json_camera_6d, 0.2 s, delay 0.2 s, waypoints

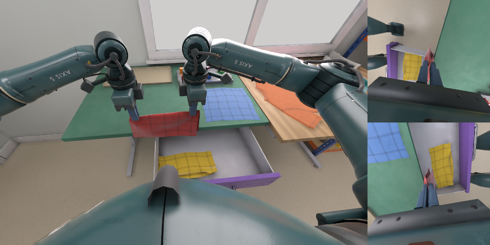R 31 -40 473, 0 66 75, 11 75 -65, 3. L -163 -23 462, -1 66 75, -11 -75 66, 7. Base. Head -6 49. Camera 1244, 0 -66 -75
{"right": {"position": [0.031, -0.040, 0.473], "rotation": [0.994, -0.080, 0.073, 0.108, 0.749, -0.654], "gripper": 0.003}, "left": {"position": [-0.163, -0.023, 0.462], "rotation": [-0.994, 0.074, -0.076, -0.106, -0.746, 0.658], "gripper": 0.007}, "base": [0.000, 0.000, 0.000], "head": [-0.100, 0.849]}

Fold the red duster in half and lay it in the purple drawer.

{"right": {"position": [0.031, -0.035, 0.469], "rotation": [0.993, -0.087, 0.080, 0.118, 0.739, -0.663], "gripper": 0.006}, "left": {"position": [-0.163, -0.018, 0.457], "rotation": [-0.993, 0.083, -0.079, -0.114, -0.748, 0.654], "gripper": 0.007}, "base": [0.000, 0.000, 0.000], "head": [-0.099, 0.849]}
